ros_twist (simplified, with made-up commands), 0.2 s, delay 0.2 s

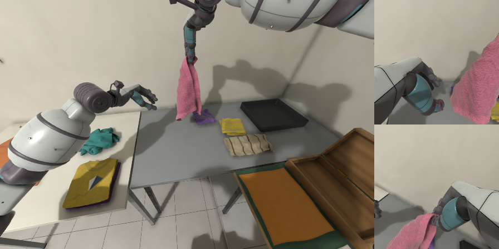R 787 -129 1271, 11 2 -99, 99 -1 11, 0, tips 21 48 153, 29 63 155, 7 61 153. L 768 59 1075, 10 -71 -70, -99 0 -14, 36, tips 21 -30 153, 30 -86 155, 6 -87 154. Base. Head -10 42. Camera 213 -15 1414, 73 -13 -67, -17 -98 0

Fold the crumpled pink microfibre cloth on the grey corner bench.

right_twist: {linear: {x: -0.001, y: -0.003, z: 0.005}, angular: {x: -0.53, y: 0.06, z: -0.06}}
right_gripper: {position: 0.000}
right_thumb: {thumb_x: 0.000, thumb_y: 0.000, thumb_z: 0.000}
right_index: {index_x: 0.000, index_y: 0.000, index_z: 0.000}
right_middle: {middle_x: 0.000, middle_y: 0.000, middle_z: 0.000}
left_twist: {linear: {x: 0.000, y: 0.000, z: 0.000}, angular: {x: 0.00, y: 0.00, z: 0.00}}
left_gripper: {position: 0.036}
left_thumb: {thumb_x: 0.000, thumb_y: 0.000, thumb_z: 0.000}
left_index: {index_x: 0.000, index_y: 0.000, index_z: 0.000}
left_middle: {middle_x: 0.000, middle_y: 0.000, middle_z: 0.000}
cmd_vel: {linear: {x: 0.000, y: 0.000}, angular: {z: 0.00}}
head: {pan: 0.00, tilt: 0.00}
